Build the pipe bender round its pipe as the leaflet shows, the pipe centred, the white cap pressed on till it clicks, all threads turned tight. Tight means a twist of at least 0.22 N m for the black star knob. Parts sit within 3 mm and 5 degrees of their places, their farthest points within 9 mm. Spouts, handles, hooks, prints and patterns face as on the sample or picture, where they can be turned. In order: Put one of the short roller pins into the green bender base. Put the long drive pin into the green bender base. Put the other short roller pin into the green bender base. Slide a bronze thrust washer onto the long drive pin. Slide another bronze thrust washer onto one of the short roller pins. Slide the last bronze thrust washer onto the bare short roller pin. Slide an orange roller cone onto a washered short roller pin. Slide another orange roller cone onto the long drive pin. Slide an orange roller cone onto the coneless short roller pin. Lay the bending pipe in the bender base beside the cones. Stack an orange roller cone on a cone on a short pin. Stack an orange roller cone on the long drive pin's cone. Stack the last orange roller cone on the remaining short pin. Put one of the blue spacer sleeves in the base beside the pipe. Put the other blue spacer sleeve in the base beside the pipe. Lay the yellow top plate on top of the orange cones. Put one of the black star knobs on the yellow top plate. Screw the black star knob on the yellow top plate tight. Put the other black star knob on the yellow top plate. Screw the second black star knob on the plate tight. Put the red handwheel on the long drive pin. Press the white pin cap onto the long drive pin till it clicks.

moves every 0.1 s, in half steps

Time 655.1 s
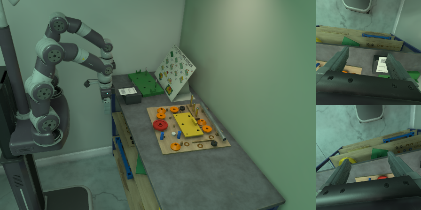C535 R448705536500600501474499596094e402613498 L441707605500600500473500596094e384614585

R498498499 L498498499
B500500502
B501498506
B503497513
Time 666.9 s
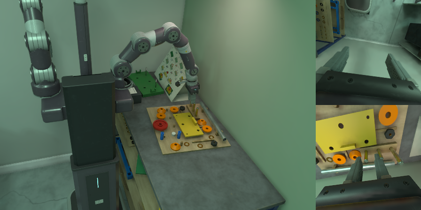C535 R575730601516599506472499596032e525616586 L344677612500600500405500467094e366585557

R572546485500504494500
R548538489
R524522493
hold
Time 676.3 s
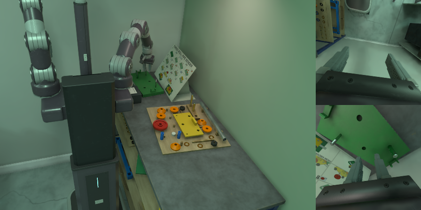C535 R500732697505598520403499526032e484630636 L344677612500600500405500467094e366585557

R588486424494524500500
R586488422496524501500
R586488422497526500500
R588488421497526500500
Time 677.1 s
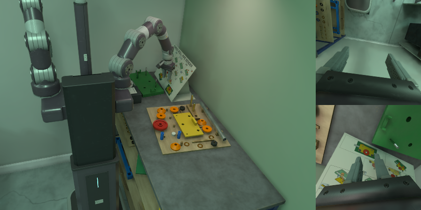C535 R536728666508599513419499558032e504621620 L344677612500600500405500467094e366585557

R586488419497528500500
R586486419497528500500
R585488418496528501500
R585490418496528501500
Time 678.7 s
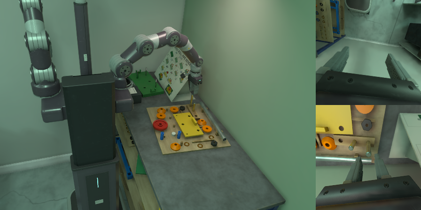C535 R578728628509599505453500588032e527627600 L344677612500600500405500467094e366585557

R500498500
hold
hold
hold
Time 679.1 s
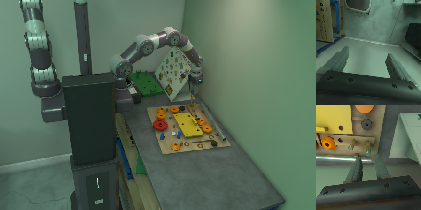C535 R579728629509599504453500588032e527627600 L344677612500600500405500467094e366585557

R494518497
R492540497503500500500
R492554497
R496554499
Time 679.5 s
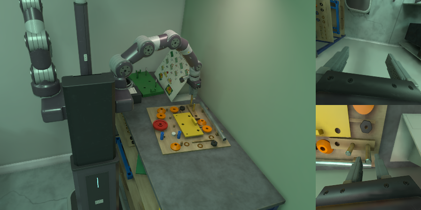C535 R578737629509599505453499588032e528632601 L344677612500600500405500467094e366585557

R497542500
R497526500
hold
R497500497
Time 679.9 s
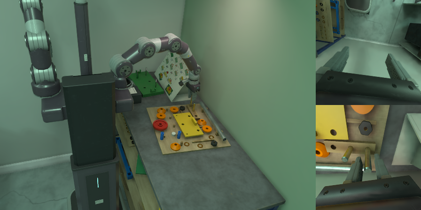C535 R578742629509599506453499588032e530636602 L344677612500600500405500467094e366585557

hold
R499498499500500500468
R499498499
hold
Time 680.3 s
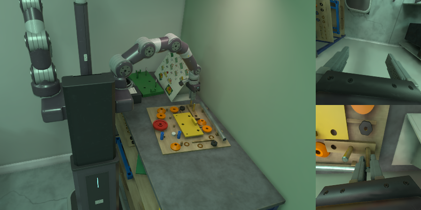C535 R578742629509599505452499588015e530636602 L344677612500600500405500467094e366585557

hold
R499494499
R499474499
R496448499
R484432501500498500500
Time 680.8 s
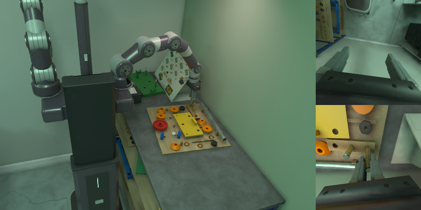C535 R577738629509599506453499588016e528633601 L344677612500600500405500467094e366585557

R466430506500496500500
R436440513500490500500
R408454521499484501500
R392468528499480501500
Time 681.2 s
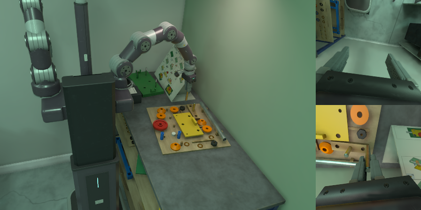C535 R568727631509599506448500585016e520619602 L344677612500600500406500467094e366585557

R385478532499478501500
R387484537501474501500
R390490542501472501500
R391494552500468503500
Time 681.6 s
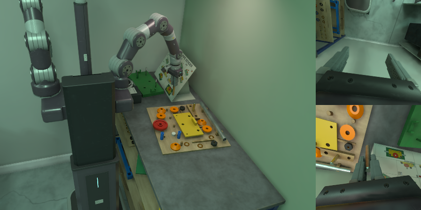C535 R543723639508599507433500574016e507611606 L344677612500600500406500467094e366585557

R397498561500468503500
R404498571501466501500
R411500578500466500500
R421500588500468500500
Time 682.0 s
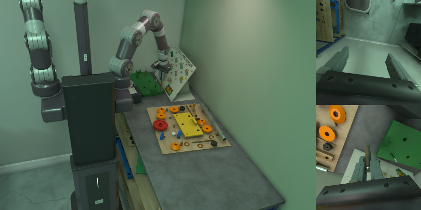C535 R525723651506599508419500559015e497610614 L344677612500600500405500467094e366585557

R432500596501472501500
R442500606501474501500
R452502607501476501500
R460508610501480501500
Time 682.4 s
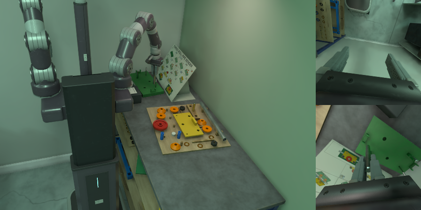C535 R511723674504600508408500540015e490617625 L344677612500600500405500467094e366585557

R467514612503482500500
R472524610503486500500
R477532605503488500500
R483538579503492500500
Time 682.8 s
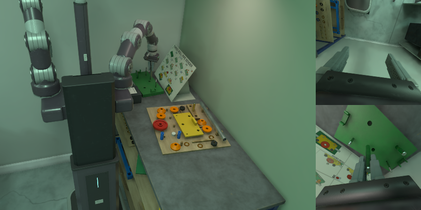C535 R505728697502600508405500530015e487633637 L344677612500600500405500467094e366585557

R490538549503494500500
R493524521
R497506506
hold
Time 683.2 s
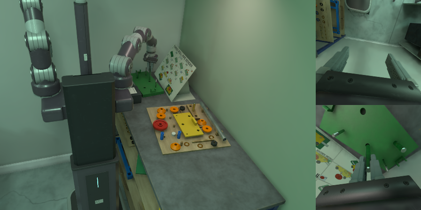C535 R503734704502600509404499527015e486643641 L344677612500600500405500467094e366585557

hold
hold
R499498499
hold
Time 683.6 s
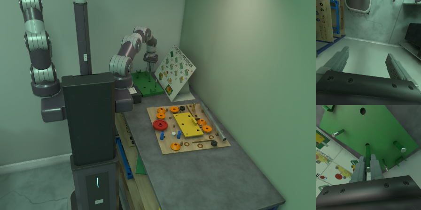C535 R503734704502600509404499527015e486643641 L344677612500600500406500467094e366585557

hold
R497496497
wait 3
R501504496501500499500
R503512494
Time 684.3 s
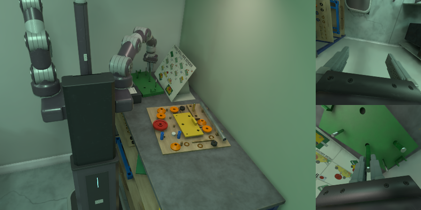C535 R503734704502599510404500527015e486643641 L344677612500600500405500467094e366585557

R500516494
R499516496
R499518496
R500522497
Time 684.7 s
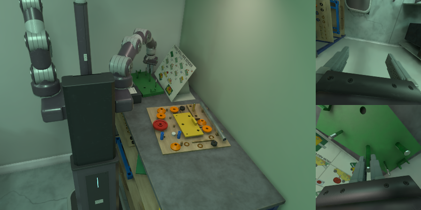C535 R504738704503599510404500527016e486646641 L344677612500600500405500467094e366585557

R500520497
R500514497
R499506496
R499500496501500499500
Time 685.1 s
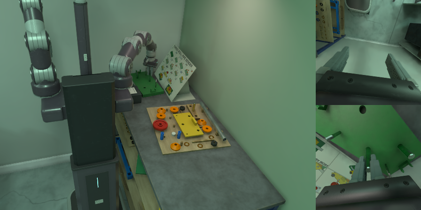C535 R504743704502599510404500527015e487649642 L344677612500600500405500467094e366585557

hold
hold
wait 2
R499494496
hold
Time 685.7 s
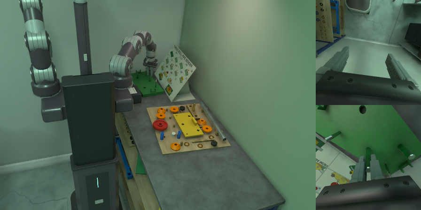C535 R504743704503599511404500527015e486649642 L344677612500600500405500467094e366585557

hold
hold
R499496496500500500514
hold
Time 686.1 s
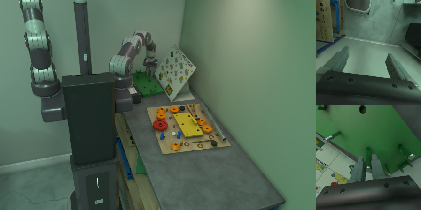C535 R504743704503599511404500527029e486648642 L344677612500600500405500467094e366585557

hold
R500496497
R500482497
R499454499
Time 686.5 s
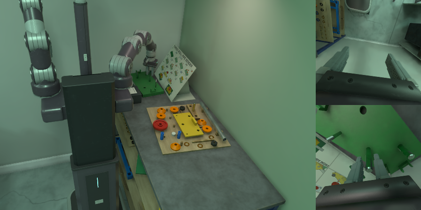C535 R504742704503599511404500527029e487647642 L344677612500600500405500467094e366585557

R506434492500502500503
R517434475500504500500
R537448452499510501500
R555468431497516503500
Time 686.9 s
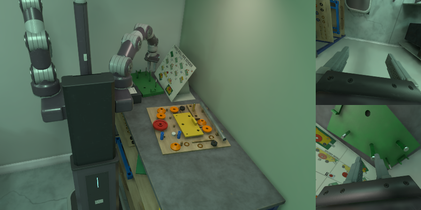C535 R508730699503599511405500531032e488636638 L344677612500600500405500467094e366585557

R571482418496520501500
R575492411496522501500
R576496410496524501500
R575500408496524501500
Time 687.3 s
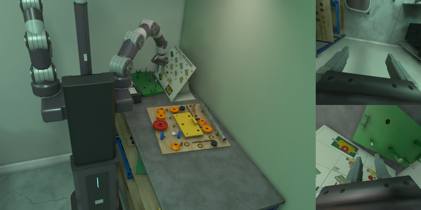C535 R521728685503600509410499543032e497627630 L344677612500600500405500467094e366585557

R574502407496526501500
R574504410496526501500
R574504410496526501500
R574504410496526501500
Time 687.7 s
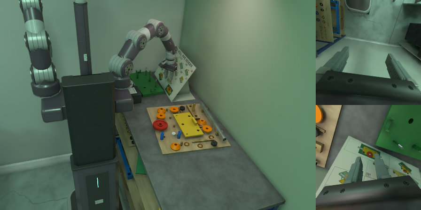C535 R539729664502600506420499560032e507625621 L344677612500600500405500467094e366585557

R575502408496528501500
R572504408496528501500
R572504408497528500500
R571504410497528500500
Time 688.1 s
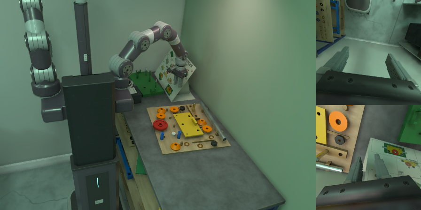C535 R554730646502600503434499575032e516624611 L344677612500600500405500467094e366585557

R572504408496528501500
R572508408496528501500
R574512410497526503500
R572518411497526503500
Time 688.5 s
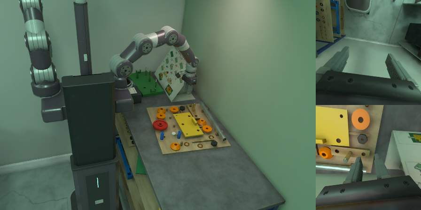C535 R570732628500600501450499586032e526628601 L344677612500600500405500467094e366585557

R564522422499524501500
R545526441497518500500
R527522462499510499500
R511512483499504499500
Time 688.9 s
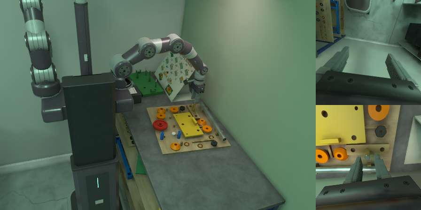C535 R580737615499600500462499592032e532635594 L344677612500600500405500467094e366585557

hold
hold
hold
R499498499
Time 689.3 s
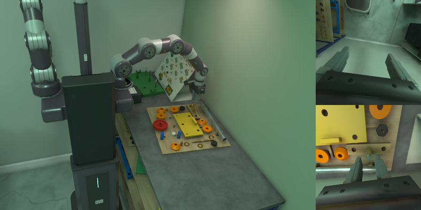C535 R581737615499600500462500592032e533635594 L344677612500600500405500467094e366585557

hold
hold
R497498500
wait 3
R500516500501500499500
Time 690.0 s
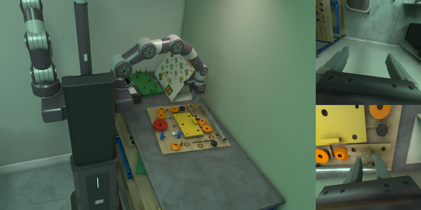C535 R581737615499600500462500592032e533635595 L344677612500600500405500467094e366585557

R500534500e513522504 Le500502500
R499546499
R499546499
R497534500
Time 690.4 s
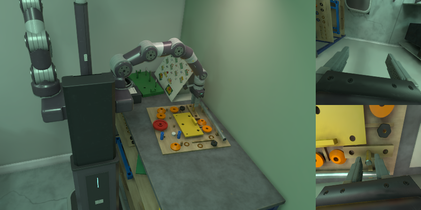C535 R581746615499600500462500592032e535641595 L344677612500600500405500467094e366585557

R497516500
R499504499
hold
R499498499
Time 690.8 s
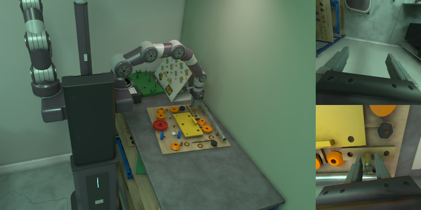C535 R581748615500600500462500592032e535643596 L344677612500600500405500467094e366585557

R499498499501500499468
hold
R499498499500500500500
hold
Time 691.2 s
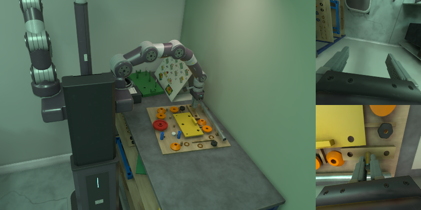C535 R581748615500600501462499593015e535643595 L344677612500600500405500467094e366585557

R499494499
R499474499
R497452500
R490434504500498500500
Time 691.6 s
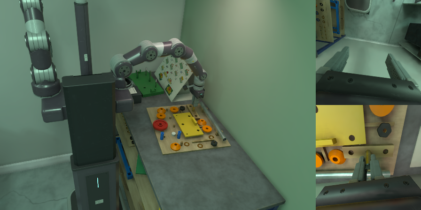C535 R581745615500600501462499592015e534639595 L344677612500600500405500467094e366585557

R477432514500496500500
R456438532500488500500
R433452549500482500500
R418466559499478501500
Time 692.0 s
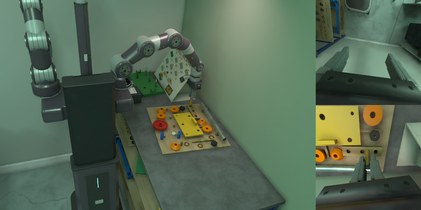C535 R573732621501600501455500589015e528627598 L344677612500600500406500467094e366585557

R412476565499476501500
R409484568501474501500
R408492566501474501500
R408496566501472501500
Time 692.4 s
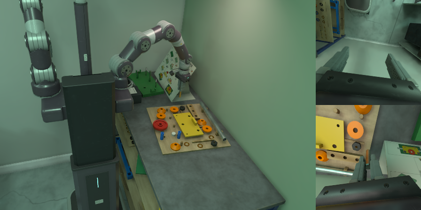C535 R557729633501600500442500581015e518620607 L344677612500600500405500467094e366585557

R408498566500470500500
R411498566500470500500
R408500566500470503500
R411500566500470503500
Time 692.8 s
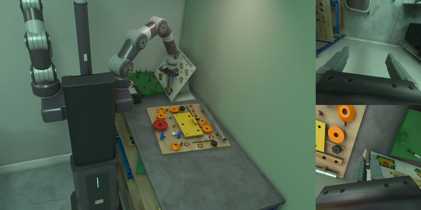C535 R536729649501600500425501566015e507619616 L344677612500600500405500467094e366585557

R409500565501470501500
R409500565501470501500
R409500565501470501500
R411506566500472500500
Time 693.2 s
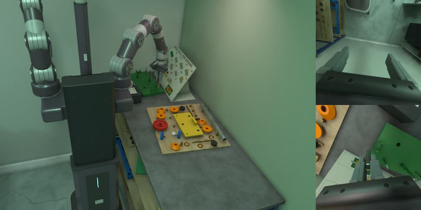C535 R518730663500600500412500548015e497619624 L344677612500600500405500467094e366585557

R409514568500472500500
R414524564501474501500
R419532558501474501500
R441538542503482500500
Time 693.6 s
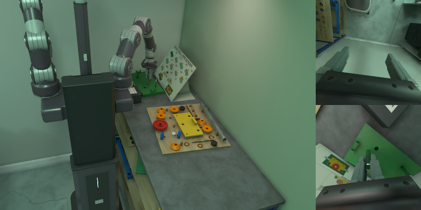C535 R500735676500600499405501531015e486626633 L344677612500600500405500467094e366585557

R462540524503488500500
R483526508
hold
hold
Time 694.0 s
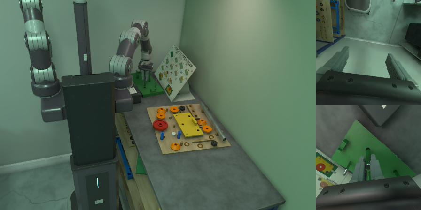C535 R495741680500600500403500526015e484631636 L344677612500600500405500467094e366585557

hold
R500506497
R499514496501500501500
R500518494
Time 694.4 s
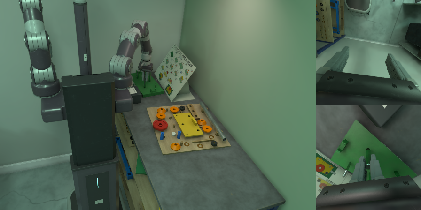C535 R495742680500600500403500526015e484632636 L344677612500600500405500467094e366585557

R500516497503500500500
R500518497
R499522499
R499522499
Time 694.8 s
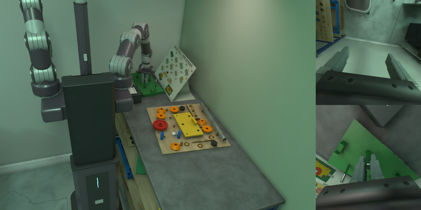C535 R495747679500600501403499526015e484635637 L344677612500600500405500467094e366585557

R499516496
R500506497
hold
hold
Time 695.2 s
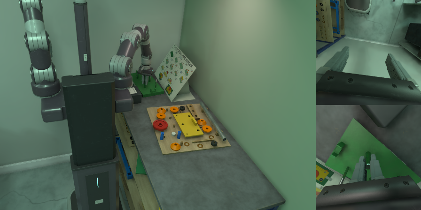C535 R495749680500600501403499526015e485637638 L344677612500600500405500467094e366585557

hold
hold
R497498497500500500514
hold
hold
